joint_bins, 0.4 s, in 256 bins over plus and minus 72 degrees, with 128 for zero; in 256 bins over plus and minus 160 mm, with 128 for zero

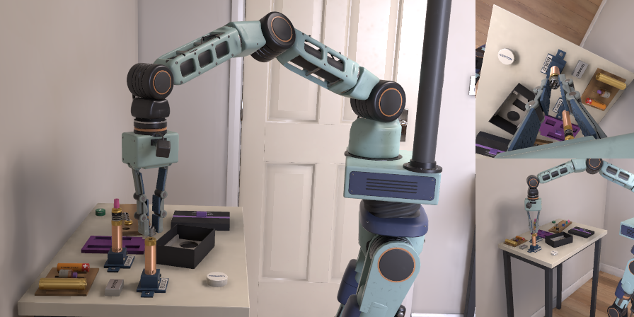R joints -35 61 30 55 -28 71 -81, 472 488 136, 0 0 -100, 62 78 0, 18. Torso joints 441. Base. Camera 104 1507 498, 18 -96 -21, -98 -20 3

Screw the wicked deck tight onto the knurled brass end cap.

127 129 126 128 130 127 137 0 128 128 128 128
